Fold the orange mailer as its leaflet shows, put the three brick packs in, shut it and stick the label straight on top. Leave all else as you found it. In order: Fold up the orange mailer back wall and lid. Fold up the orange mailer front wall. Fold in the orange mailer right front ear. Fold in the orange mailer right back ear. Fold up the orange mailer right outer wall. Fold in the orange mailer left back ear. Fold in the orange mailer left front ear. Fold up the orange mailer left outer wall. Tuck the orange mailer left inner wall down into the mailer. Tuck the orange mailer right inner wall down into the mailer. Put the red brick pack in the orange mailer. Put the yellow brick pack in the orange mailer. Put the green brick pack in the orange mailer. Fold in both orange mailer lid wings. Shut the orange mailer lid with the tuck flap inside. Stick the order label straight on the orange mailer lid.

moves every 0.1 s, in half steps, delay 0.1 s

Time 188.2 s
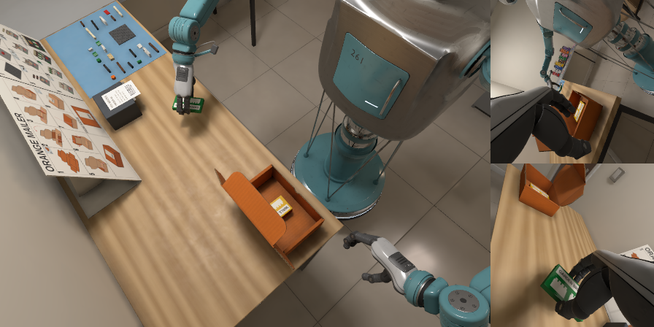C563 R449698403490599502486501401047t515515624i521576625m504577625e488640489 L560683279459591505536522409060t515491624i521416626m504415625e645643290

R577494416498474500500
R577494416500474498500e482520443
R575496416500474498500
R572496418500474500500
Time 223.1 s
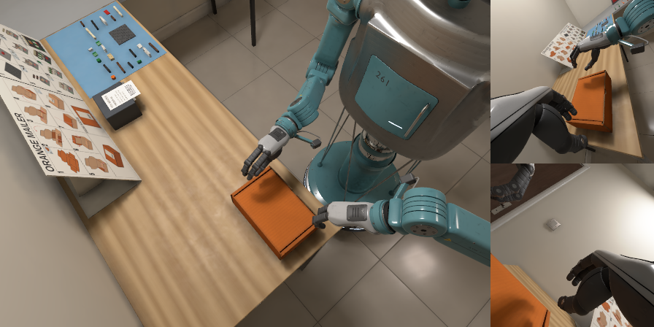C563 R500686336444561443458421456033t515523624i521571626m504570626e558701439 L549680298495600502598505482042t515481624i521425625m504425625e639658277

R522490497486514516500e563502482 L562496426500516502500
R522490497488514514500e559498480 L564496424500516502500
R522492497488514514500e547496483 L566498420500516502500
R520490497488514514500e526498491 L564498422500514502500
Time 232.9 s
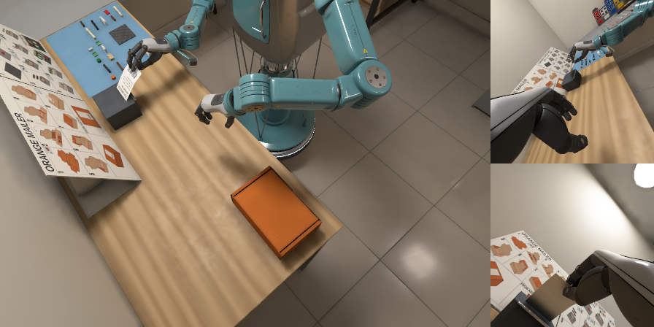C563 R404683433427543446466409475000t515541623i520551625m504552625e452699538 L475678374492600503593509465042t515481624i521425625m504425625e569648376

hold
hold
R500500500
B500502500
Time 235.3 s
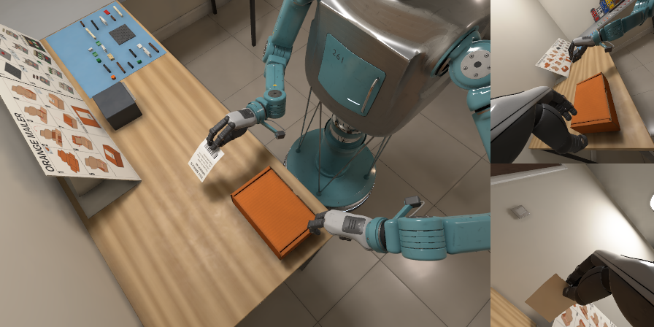C563 R476680352427542446466409475000t515541624i520551625m504552625e521699459 L547679292492600503593509465042t515481624i521425625m504425625e638648297

B498555500
B498551500
B498546500
B499540500
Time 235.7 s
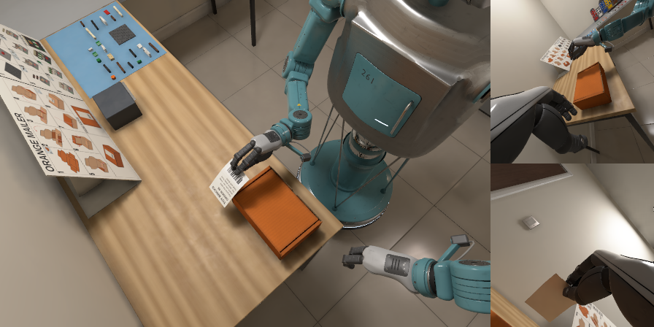C563 R492680334427542446466409475000t515541624i520551625m504552625e538699440 L563679274492600503593509465042t515481624i521425625m504425625e654648278

B499533500
B499526500
B499519500
B500512500
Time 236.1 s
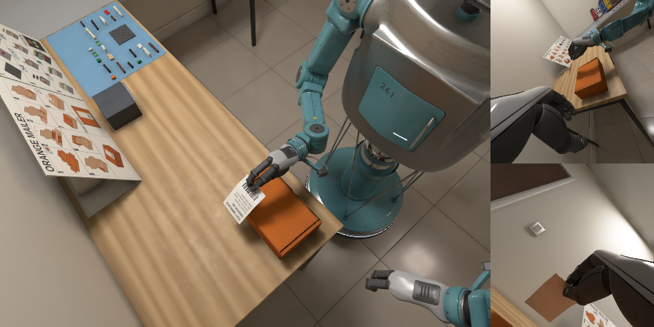C563 R501680324427542446466409475000t515541624i520551625m504552625e548699428 L572679264492600503593509465042t515481624i521425625m504425625e665648267

hold
hold
hold
hold
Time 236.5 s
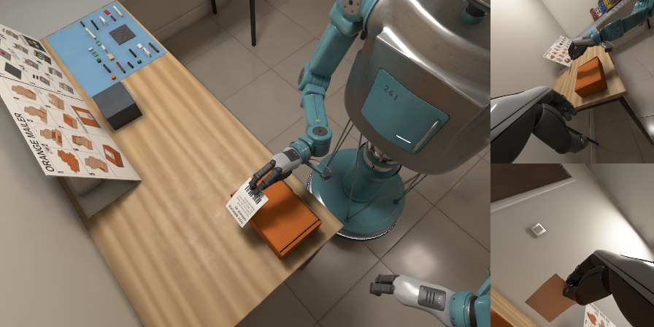C563 R502680323427542446466409475000t515541624i520551625m504552625e550699426 L573678262492600503593509465042t515481624i521425625m504425625e666648264

hold
hold
hold
R536500509498500498500 L459500523498512498500
R568502516496498498500 L419502546498522496500
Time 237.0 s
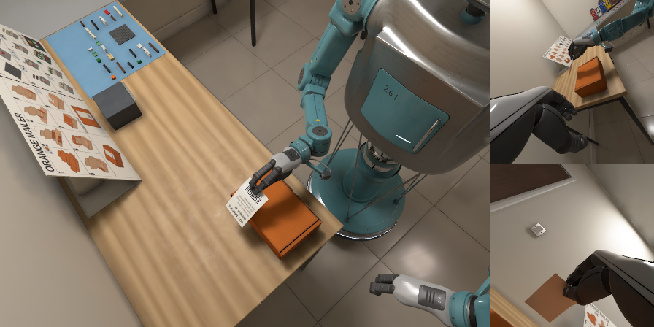C563 R503680323427542446466409475000t515541624i520551625m504552625e551700427 L573679263492600503593508465042t515481624i521425625m504425625e663650264

R564506516496498498500 L402504557496526496500
R540510511496498498500 L406506557496526496500
R520522505 L412506555496528496500
R508536502 L416508556496528496500
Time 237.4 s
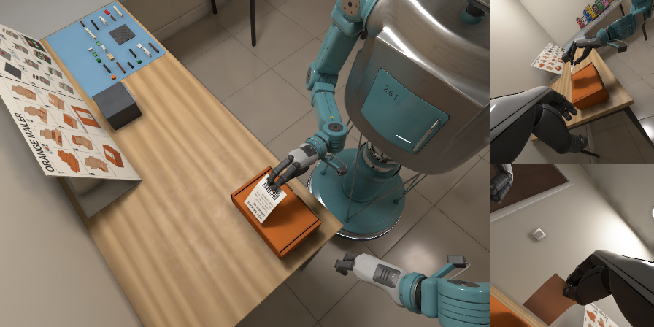C563 R515682325429542444465409477000t515541624i520551625m504552625e558701430 L553680274496600502585504447042t515481624i521425625m504425625e637655264

R504538502 L422510556496526498500
R508532506 L428512558496526498500
R512526510 L434512558498526496500
R514524512t499510497m501497499 L438512558498524496500
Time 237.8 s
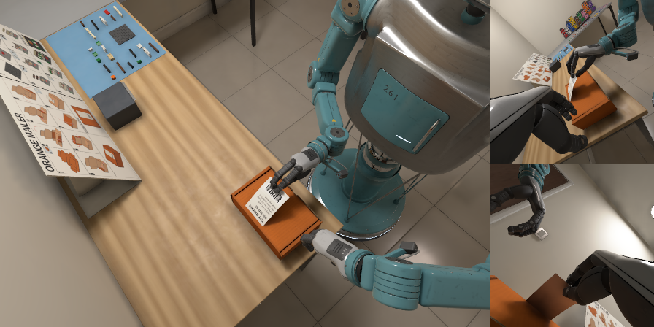C563 R516689326429542444465409477000t515541624i520551625m504552625e559701433 L536682286499600500572500431042t515481624i521425625m504425625e617654270

R514522510 L444516558498516498500
R512520508 L448520556
R510520506 L452526557
R508522506 L454528555
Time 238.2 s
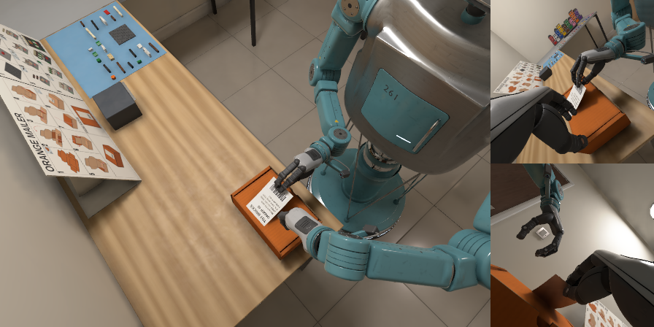C563 R519693328429542444465409477000t514541624i520551625m505553625e560701435 L526685297501600499565499424042t515481624i521425625m504425625e607654276

R506520504 L458534555e467506531
R504518502 L462536553500500502500
L469542547
R500504500 L473548537
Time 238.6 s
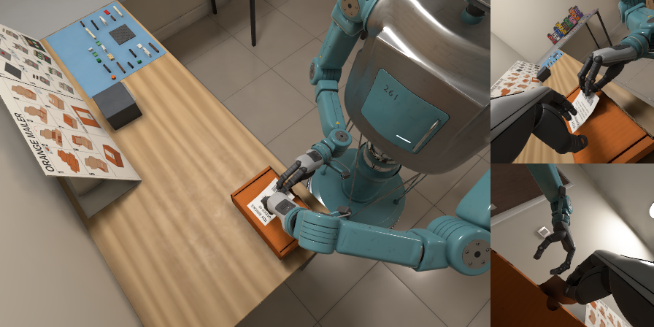C563 R520698329429542444465409477000t514541624i520551625m505553625e560701436 L516693310501600499565499424042t515481624i521425625m504425625e598657285

L483544522
R500500500 L494536508
L500522500
hold
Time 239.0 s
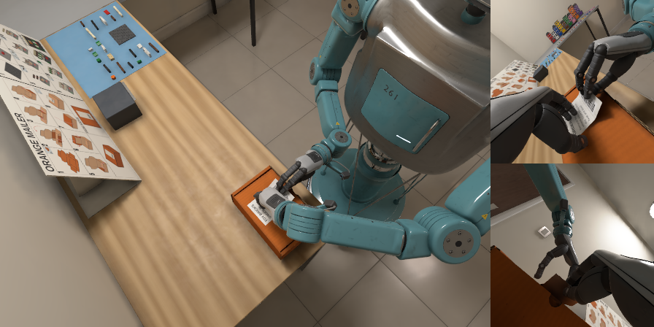C563 R520698329429542444465409477000t514540624i520551625m505553625e560701436 L512701315500600500565500424041t515481624i522426625m504425625e596659288

Rt501511495i500492497 Li499498501
L502512496
R500500500
Li499497501
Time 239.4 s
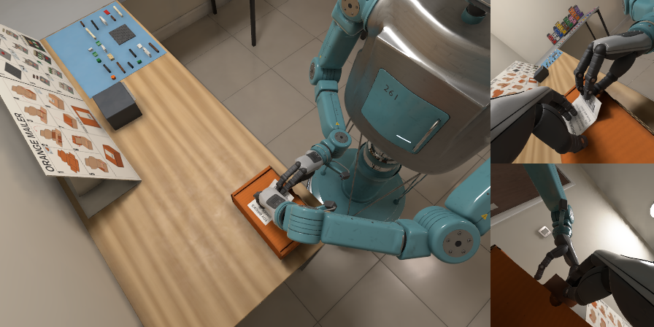C563 R520698329429542444465409477000t514540624i521551625m505552625e560701436 L512701315500600500565501424041t515482624i521427625m504425625e596659288

hold
Li499496501
Rt500510497i499494498
Rt500504499i500498499m500499499 Li499495501
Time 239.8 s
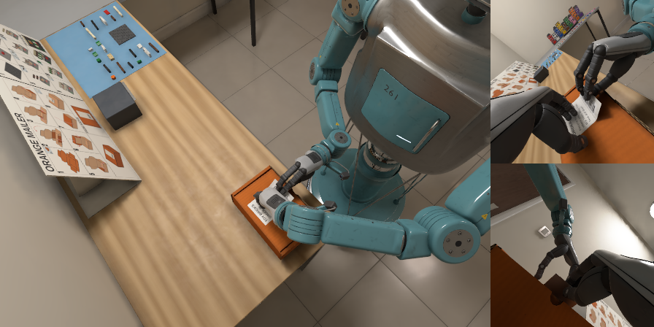C563 R520699329429542444465409477000t514540624i521550625m505552625e560701436 L513701315500600500565501424041t515482624i521427625m504425625e596659288

Rt500499500i500501500m500501500
hold
Rt500499499i500502500m500502500 Li499495501
Rt500499499i500503500m500503500 Lm501500500
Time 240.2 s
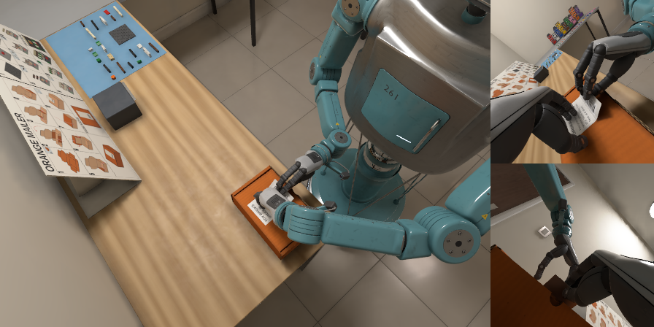C563 R520698329429542444465409477000t514537624i521551625m505553625e560701436 L512701315499600500565501424042t515482624i521425626m504425625e596659288

Rt500497499i500506500m500506500
Rt501491500i500512500m500510500 Li500498500
Rt501490500
Rt502491500
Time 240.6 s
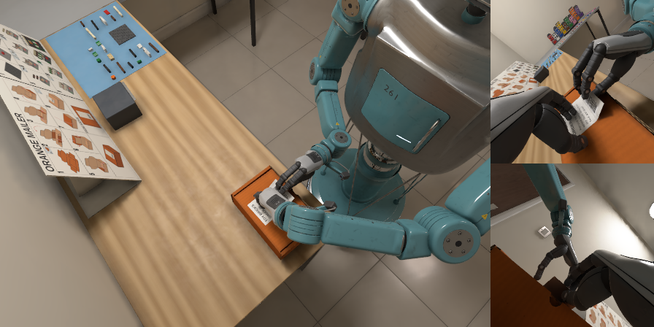C563 R520698329429542444465409477012t514532624i521558625m505559625e560701436 L512701315499600500565501424043t515482624i520423626m505425625e596659288

Rt501493500 Li501500500m499500500
R502500500
R504496500t501493501 Li501501500
R504494502
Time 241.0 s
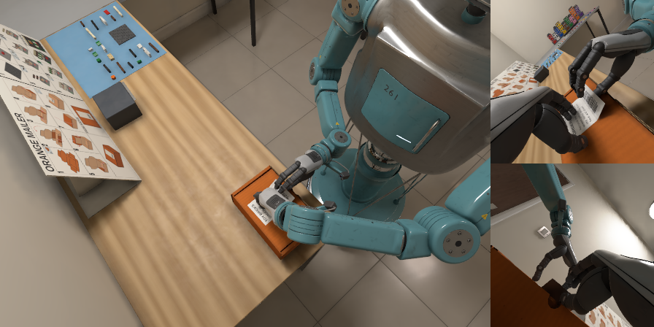C563 R520697329429542444465409477022t515527623i521564625m505564625e560701436 L512701314499600500565501424043t515482624i521422626m504425625e596659288

R504492502 Li500502500
R508492504 Lm500499501
R514492508t501501500 Li500503500
R522494515t501504500
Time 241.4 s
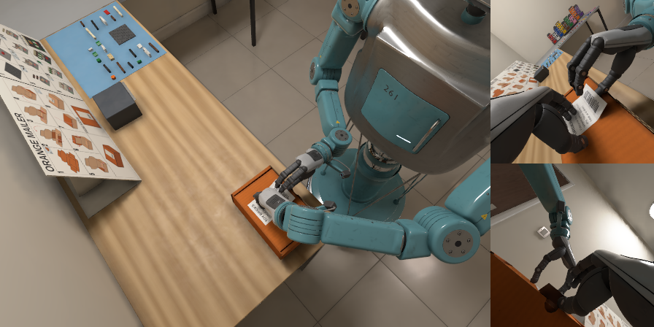C563 R520696330429542444465409477030t516520625i521565625m505564625e561701437 L512701315499600500565501424043t515482624i522423625m504426625e596659288

R527494519t500506500 Lt500499500i499503500
R533494525t500507499
R533498529t499505499 L502510494
R517500541t499504500 L502486496m500498501
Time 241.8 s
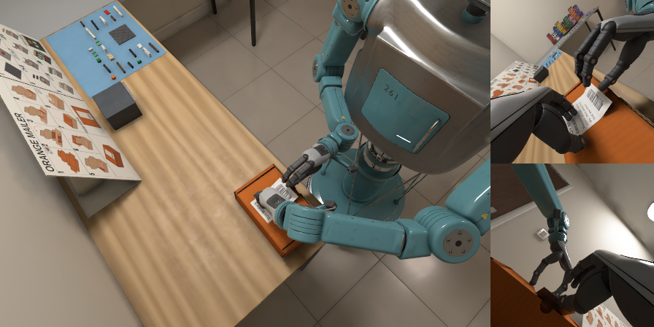C563 R527695334429542444465409477024t516526624i521565625m505564625e564700441 L512701315499600500565500424041t515481624i521425625m504426625e596659288

R498498554 L502458496
R480496563 L510454508i500499500
R472496563 L527474521500502498500m500501500
R462496561 L547494533
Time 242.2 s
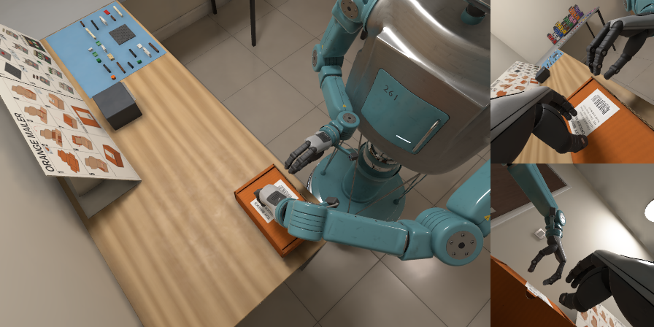C563 R525694346429542444465409477021t515529625i521565625m505564625e561696454 L514694316500600499565499424041t515481624i521426625m504424626e597658286

R452496559 L561500544500502500500
R446496560 L549514535
R442498564 L523530519500502500500
R438498568 L504540504
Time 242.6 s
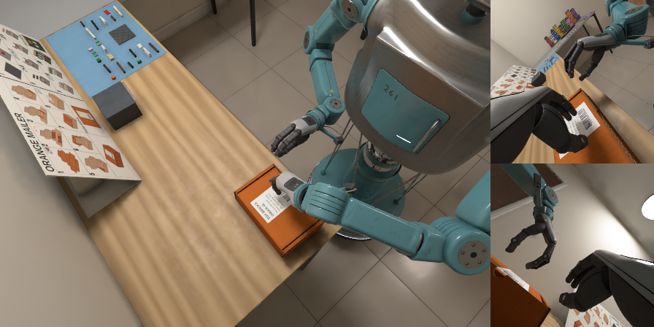C563 R517693357429542443465409477021t515529625i521565625m505564625e555691464 L524695323500600499564499423041t515481624i521425625m504425626e603662283

R436498568e450440557 L500540500
R457498547 L500528500
R481498517
hold
